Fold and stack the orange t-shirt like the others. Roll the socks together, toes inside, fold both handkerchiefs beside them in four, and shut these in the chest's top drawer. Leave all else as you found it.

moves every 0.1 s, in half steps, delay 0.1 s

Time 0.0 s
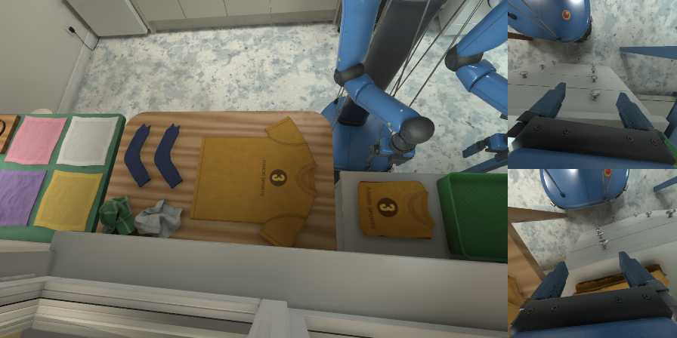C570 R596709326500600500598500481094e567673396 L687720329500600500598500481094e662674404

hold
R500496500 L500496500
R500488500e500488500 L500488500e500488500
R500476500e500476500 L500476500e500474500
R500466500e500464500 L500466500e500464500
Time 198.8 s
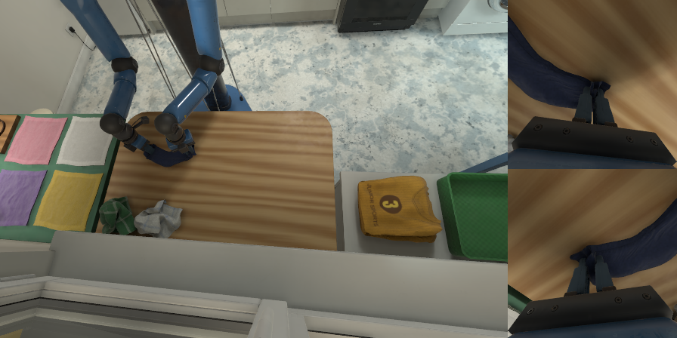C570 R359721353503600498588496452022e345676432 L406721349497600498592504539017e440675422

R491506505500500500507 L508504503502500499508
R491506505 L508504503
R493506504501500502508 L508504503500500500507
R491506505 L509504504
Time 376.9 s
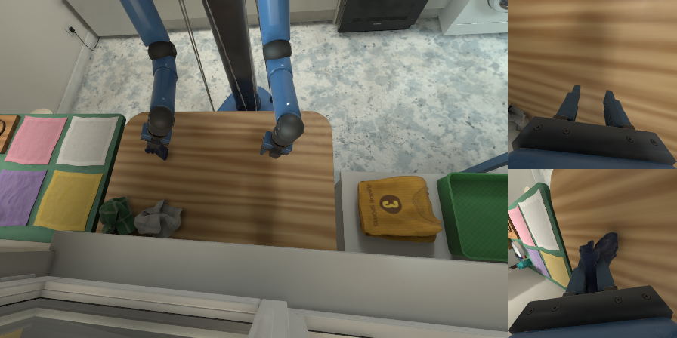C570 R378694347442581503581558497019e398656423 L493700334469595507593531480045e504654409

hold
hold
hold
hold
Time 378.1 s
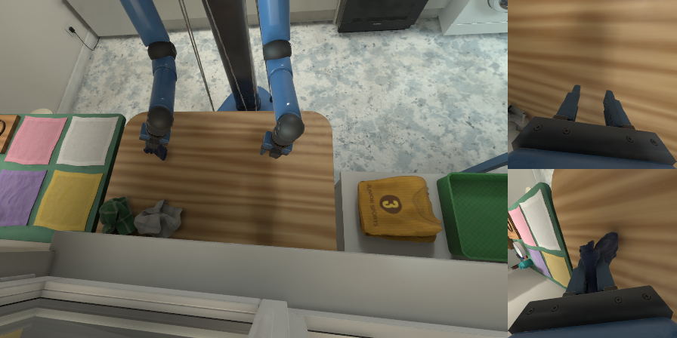C570 R377693347441581502581559496019e398656424 L493700334469595507593531480045e504654409

hold
hold
hold
hold
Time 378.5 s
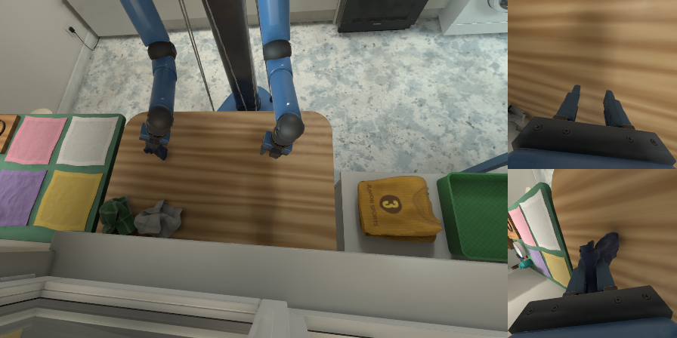C570 R377693347441581502581559496019e398656424 L493700334469595507593531480045e504654409

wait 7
R503504501
R507508501499500498500
R512512501500500496500
R513514500500500496500
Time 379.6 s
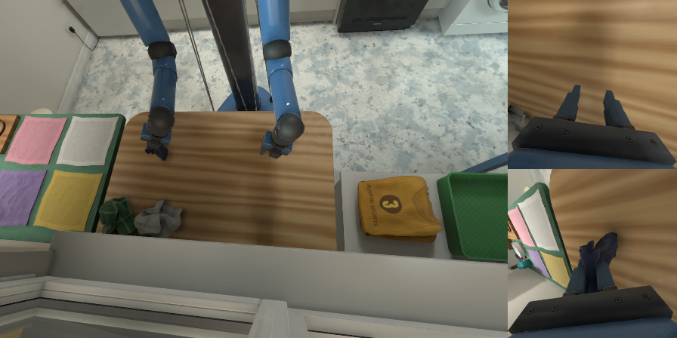C570 R378695347442581502581558496019e398656424 L493700334469595507593531480045e504654409

R517518498499500494500
R520522499500500491500
R522522500501500488500
R524522499500500487500
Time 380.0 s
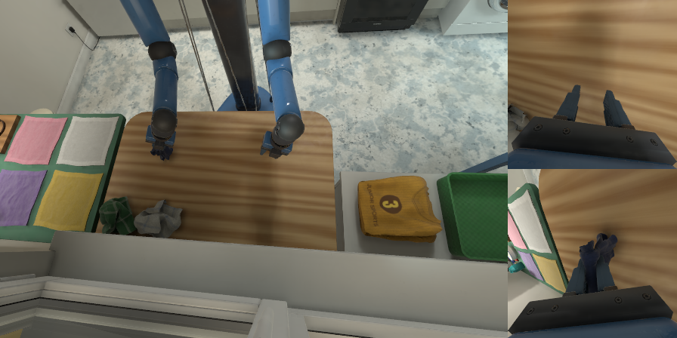C570 R382699347447585502584553497019e399656424 L493700334469595507593531480045e504654409

R528520497498500483500
R529520499499500480500
R530520501499500480500
R530520501499500480500
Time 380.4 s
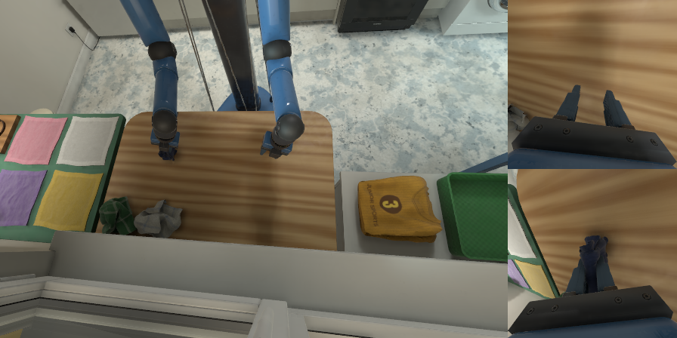C570 R388704346458591502591542496019e398656424 L493700334469595507593531480045e504654409

R529518499500500478500
R529518499500500478500
R526516498499500476500
R526514498498500474500
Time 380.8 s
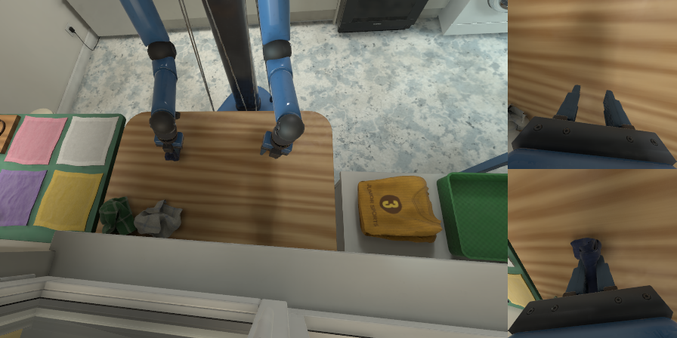C570 R395708346473596501596527496019e398656424 L493700334469595507593531480045e504654409

R524512499500500473500
R522510500500500473500
R522510500499500471500
R522510500499500471500
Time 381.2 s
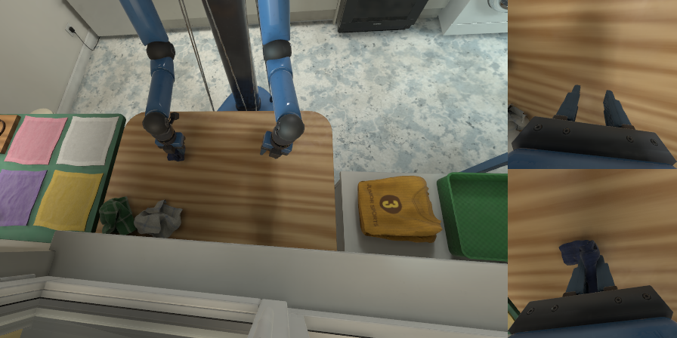C570 R400711345493600500600507496019e397656425 L493700334469595507593531480045e504654409

R521508498499500471500
R520508499499500471500
R516508501499500471500
R515506499499500471500
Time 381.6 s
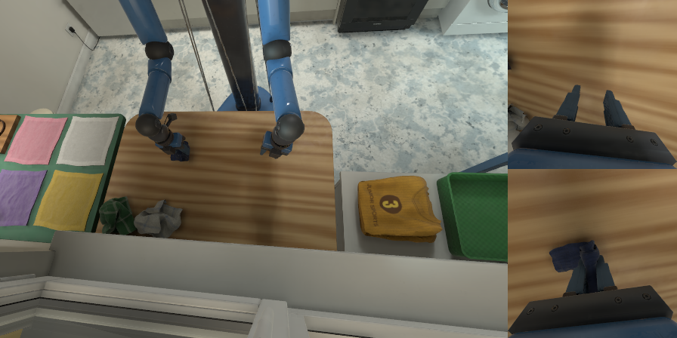C570 R405713345515599499599485496019e395656425 L493700334469595507593531480045e504654409

R513504500499500471500
R509504500499500471500
R507504501499500471500
R507502501499500471500
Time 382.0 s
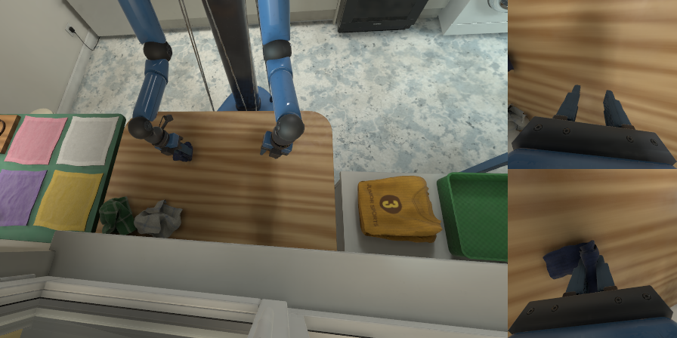C570 R407714345536593498593464496019e393656426 L493700334469595507593531480045e504654409

R508502498500500473500
R506502499500500473500
R504502500499500471500
R504502500499502471500
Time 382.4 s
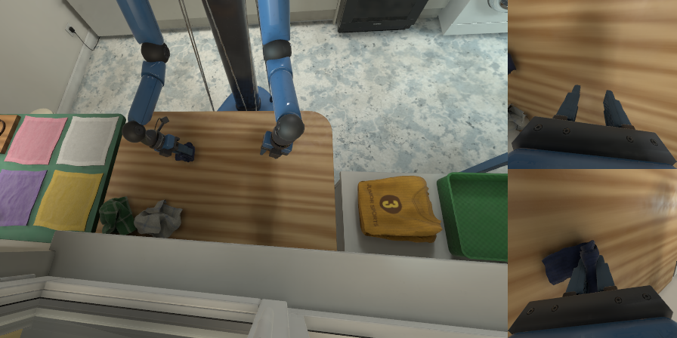C570 R409715345555584498584445497019e391656424 L493700334469595507593531480045e504654409

R504504500499502471500
R503504501499500471500
R503502501500500473500
R500502500500500473500
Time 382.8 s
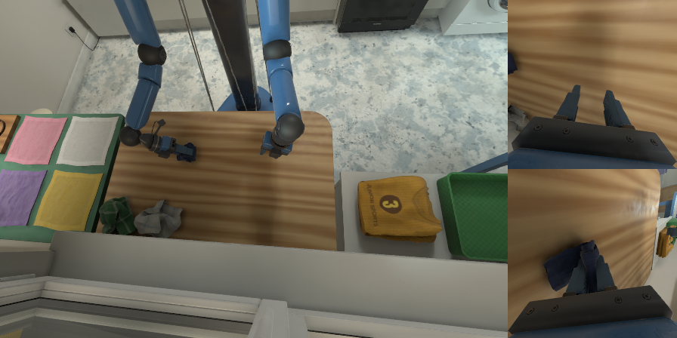C570 R409716345571570497570428497019e389655422 L493700334469595507593531480045e504654409

R501502502499500476500
R500500500499500480500
R501502502499500485500
R500502500500500491500
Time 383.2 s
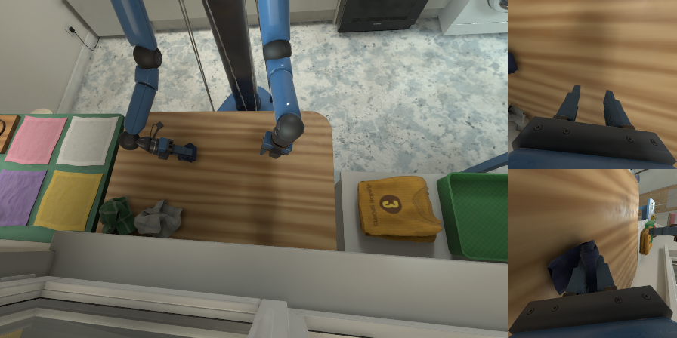C570 R409716345582557496557418497019e386654418 L493700334469595507593531480045e504654409

hold
hold
hold
hold
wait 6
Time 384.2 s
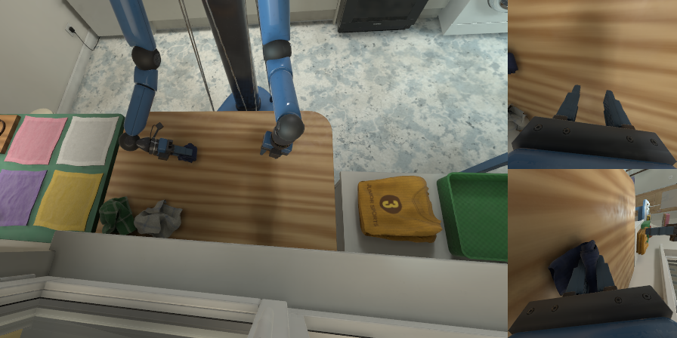C570 R409716345584555496555416498019e385653417 L493700334469595507593531480045e504654409

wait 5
R500502500500500500503
hold
R503498501499500498509
R503496501
R503496501500500500505
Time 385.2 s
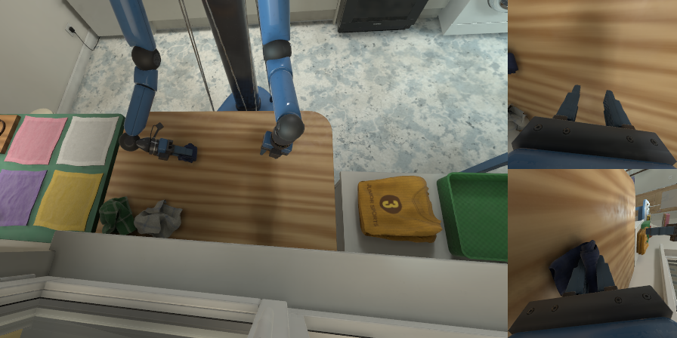C570 R410716345584554496554416498025e385653417 L493700334469595507593531480045e504654409

R498496501
R496496500
R491496500
R487494500
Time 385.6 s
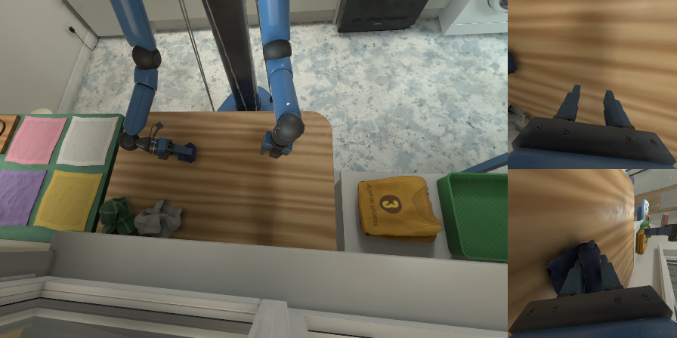C570 R409715345584554496554416498030e385653417 L493700334469595507593531480045e504654409

R485494501
R485494501
R487494500
R487494500
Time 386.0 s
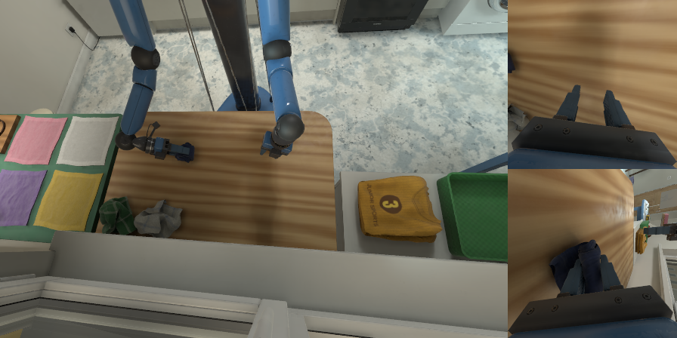C570 R406714345584554496554416498030e384653417 L493700334469595507593531480045e504654409

R485492501
R482490500
R482490500
R483490502
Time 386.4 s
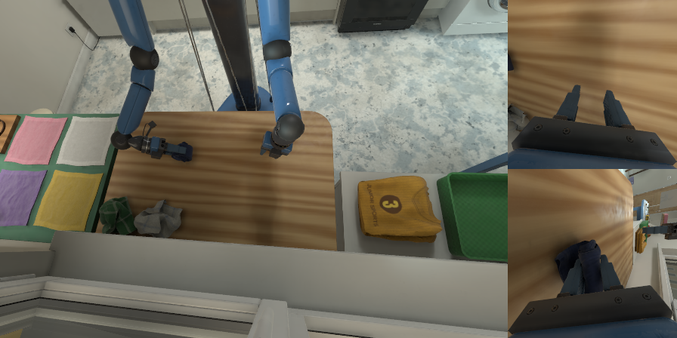C570 R403713345584554496554416498030e383653417 L493700334469595507593531480045e504654409

R485490501
R484492499
R485492501
R487492502
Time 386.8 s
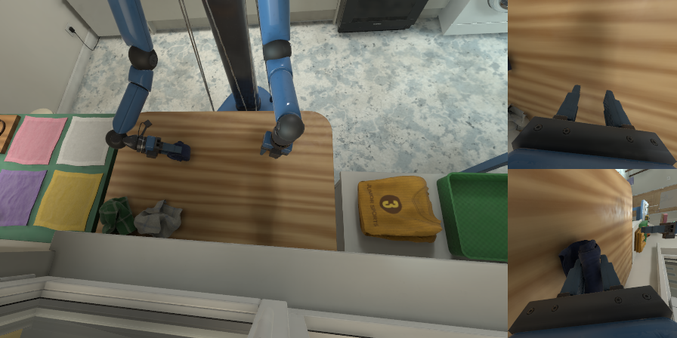C570 R399711345584555496554416498030e382653416 L493700334469595507593531480045e504654409

R491494500
hold
hold
hold
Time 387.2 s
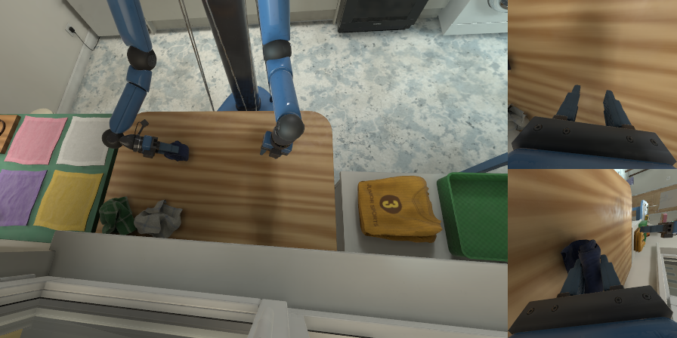C570 R397710345584555496554416498030e381653416 L493700334469595507593531480045e504654409

R503502501501500502500
R507504501500500504497
R510506502500500509500
R512506501499500512504
R516508501501500515500
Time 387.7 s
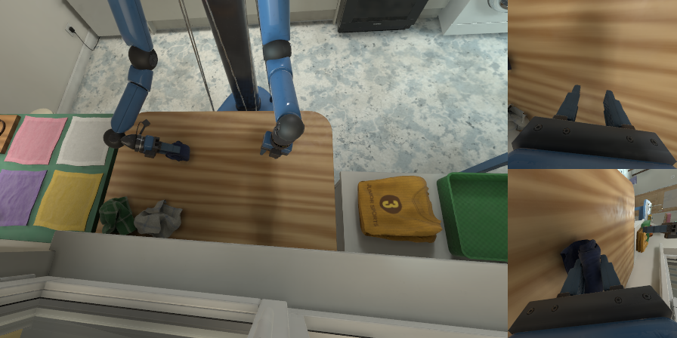C570 R399711345582558496557418497030e382653417 L493700334469595507593531480045e504654409

R521510501502500517504
R522510500500500518500
R520508499499500521500
R520508499501500520500
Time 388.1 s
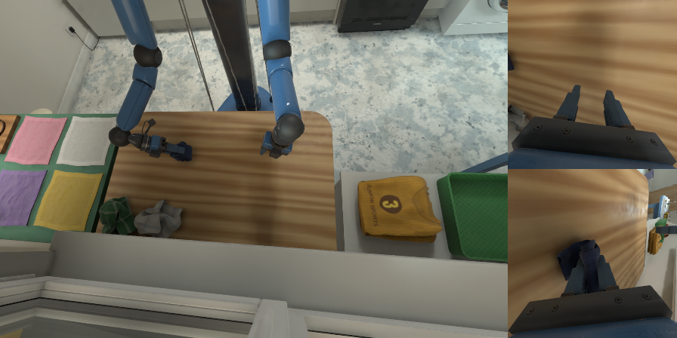C570 R403713345574567497567426497022e386654420 L493700334469595507593531480045e504654409

R521506498501500520500
R521506501501500520500
R518506500500500518500
R515506499499500521500
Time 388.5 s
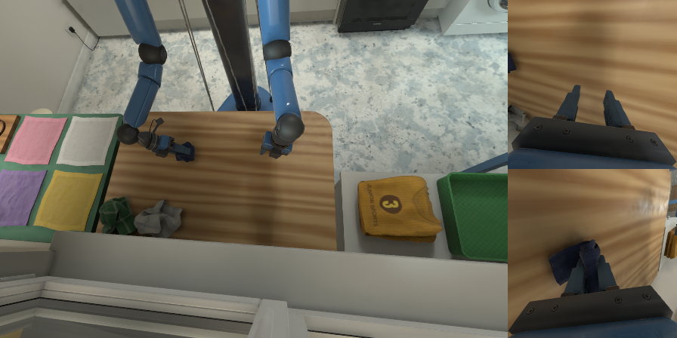C570 R407714345563578497578437496022e389656423 L493700334469595507593531480045e504654409

R513506500500500522500
R509506500501500520500
R506506499500500518500
R504504500500500513500
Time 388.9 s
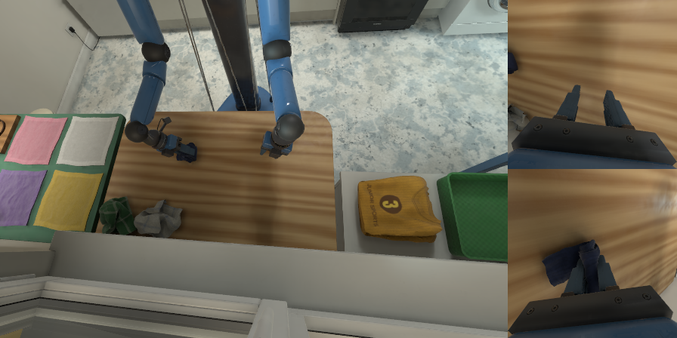C570 R410716345550587498587450496022e392656425 L493700334469595507593531480045e504654409

R503502501501500506500
hold
hold
hold
hold
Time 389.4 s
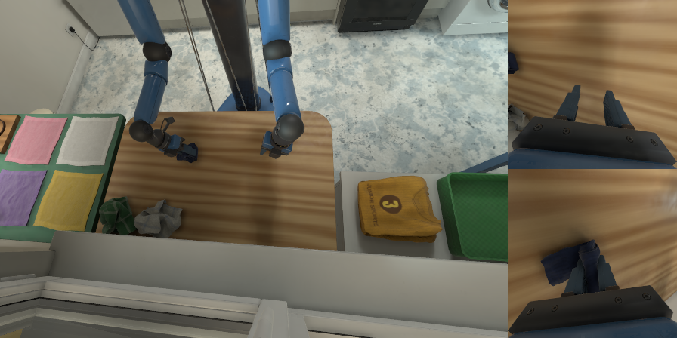C570 R411717345544590498589456496022e393656425 L493700334469595507593531480045e504654409

hold
R500498500499500503500
hold
R500500500500500500500
hold
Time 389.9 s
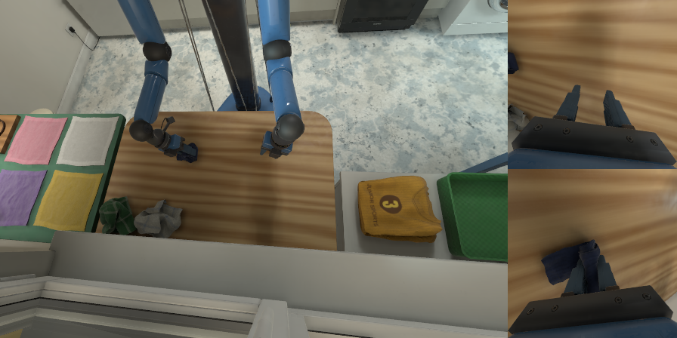C570 R411716345543590498590457496022e393656425 L493700334469595507593531480045e504654409

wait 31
R500500500500500500510
R498500501500500500506
R494498501
R492498502501500502504
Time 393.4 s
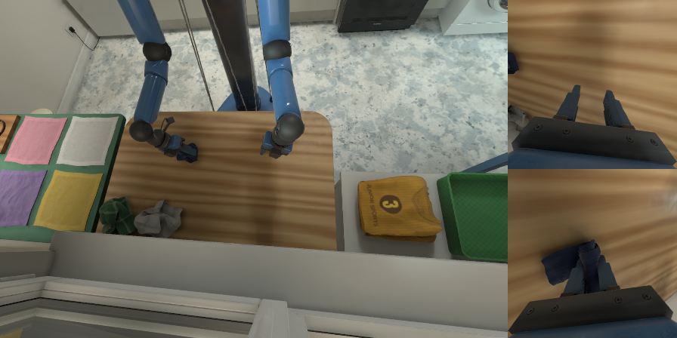C570 R411717345544590498590456496030e393656425 L493700334469595507593531480045e504654409

R489498501
R489498501500500500513
R489498501498500501500
R489500501499500503506
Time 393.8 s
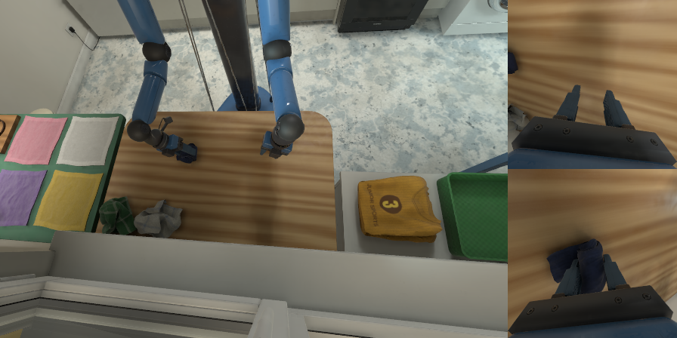C570 R408716345543590498590457496041e392656425 L493700334469595507593531480045e504654409

R487500502
R487498502501500502507
R489498501
R489498501499500503507
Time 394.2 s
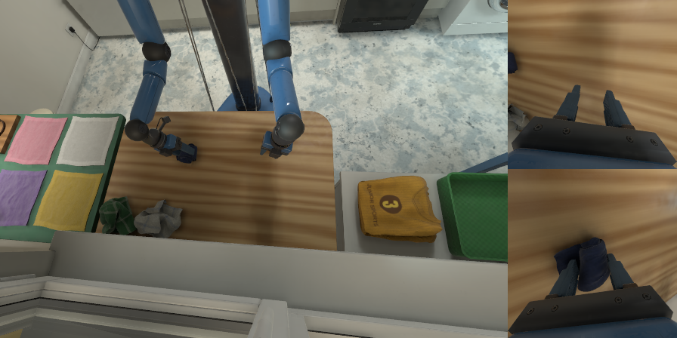C570 R406716345542591498591458496054e392656425 L493700334469595507593531480045e504654409

R487498502
R487498502502500504505
R490498503
R494500501499500503500
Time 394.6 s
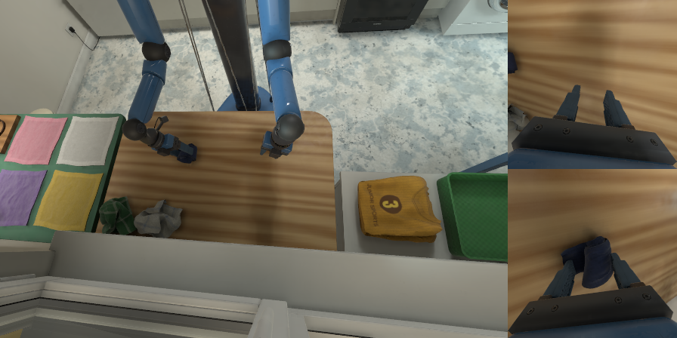C570 R403716346540592498591460496066e392656425 L493700334469595507593531480045e504654409

R496500500
R496498500
hold
hold
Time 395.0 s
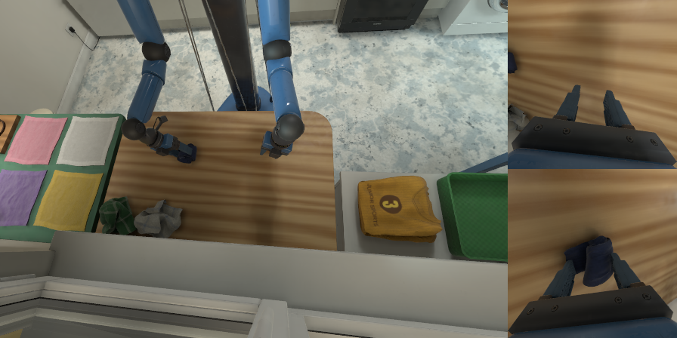C570 R402716346539592498592461496066e392656426 L493700334469595507593531480045e504654409

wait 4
R498500501501500502500
R496500502502500504503
R494500501500500504500
R491500500499500507500
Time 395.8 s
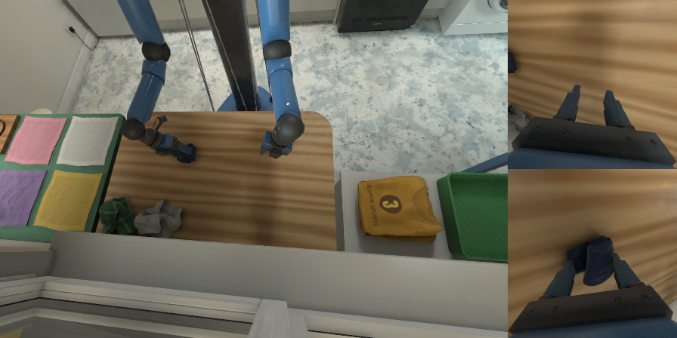C570 R401716346538593499592462496066e392656425 L493700334469595507593531480045e504654409

R489500501501500511500
R487502502501500511500
R487502500499500507500
R487500500
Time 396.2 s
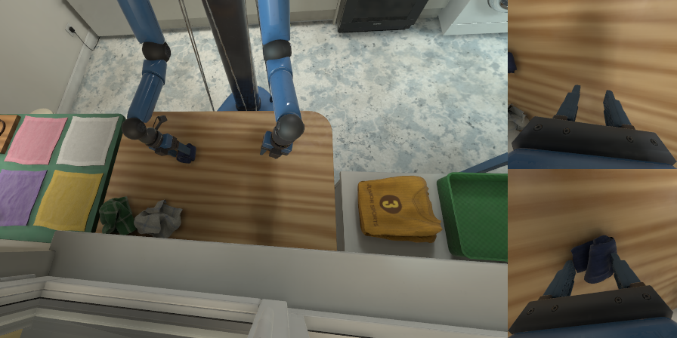C570 R399716346532595499595468496070e392656426 L493700334469595507593531480045e504654409

R489500501501500502500
R489500501501500502500
R487500502499500503500
R487500502499500503500
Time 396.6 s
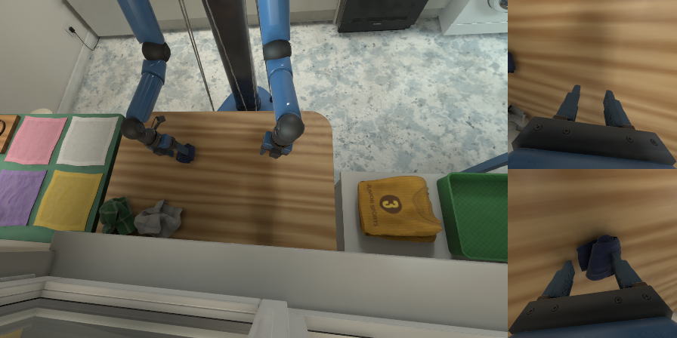C570 R397716346530595499595470496069e392656426 L493700334469595507593531480045e504654409

R489502501
R491502500501500502500
R494500501
hold
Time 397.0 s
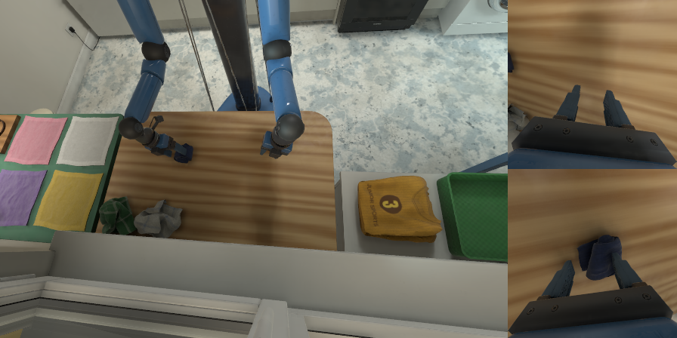C570 R394716346528596499596472496069e391656426 L493700334469595507593531480045e504654409

hold
R500500500
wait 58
R498500501499500503500
R497500499
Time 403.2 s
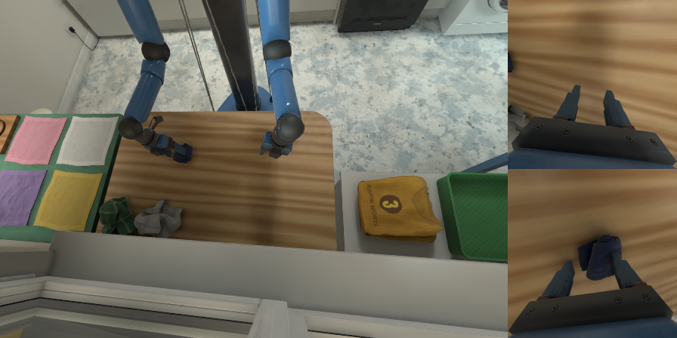C570 R394716346528596499596472496069e391656426 L493700334469595507593531480045e504654409

R496500500
R492500502501500502500
R489502501500500504500
R488502499501500506500
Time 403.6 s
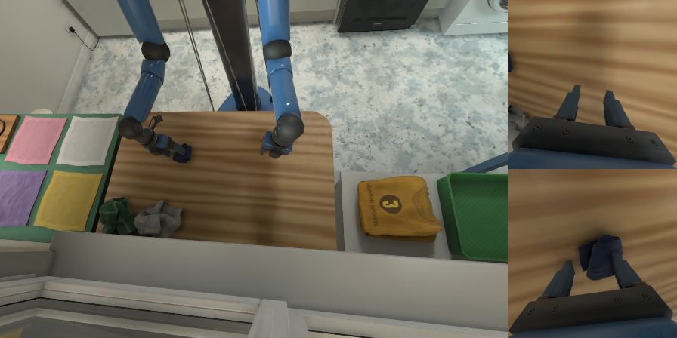C570 R392717347526597499596474496069e391656426 L493700334469595507593531480045e504654409

R489502501500500504500
R489502501500500504500
R487502502500500504500
R489502501500500504500
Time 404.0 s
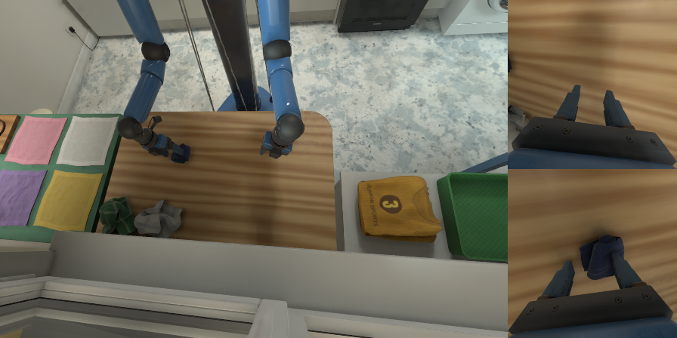C570 R390717347523597499597477496069e391656426 L493700334469595507593531480045e504654409

R489502501
R489502501499500503500
R487502502
R487502502502500504500
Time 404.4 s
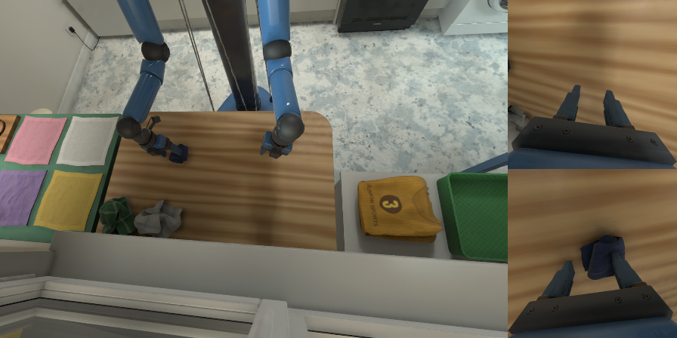C570 R388718347521598499598479496069e391656426 L493700334469595507593531480045e504654409

R489502501502500504500
R489500501499500503500
R489500501499500503500
R491502500
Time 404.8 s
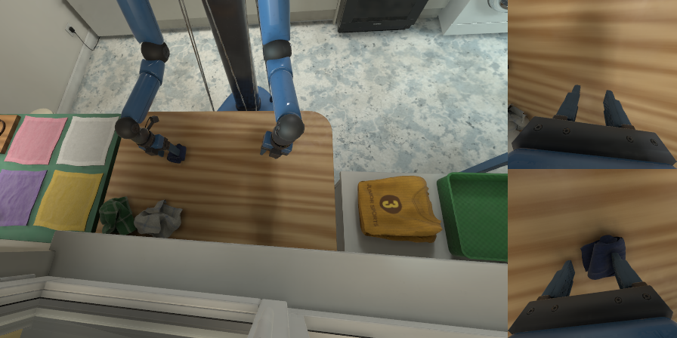C570 R385718347519598499598481496069e391656426 L493700334469595507593531480045e504654409

hold
R497500499501500502500
R498500501
hold
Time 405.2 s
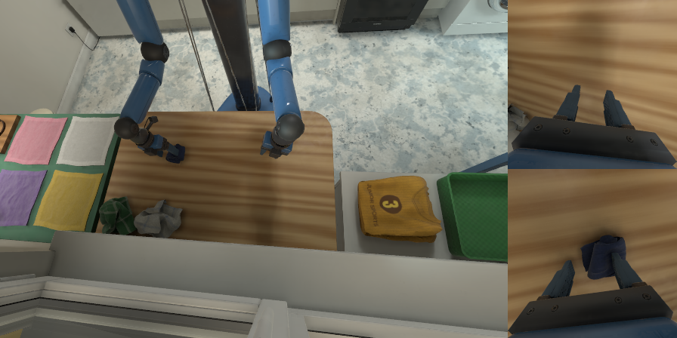C570 R384718347518598499598482496069e391656425 L493700334469595507593531480045e504654409

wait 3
R500498500
R500496500
R498492501
R498488501
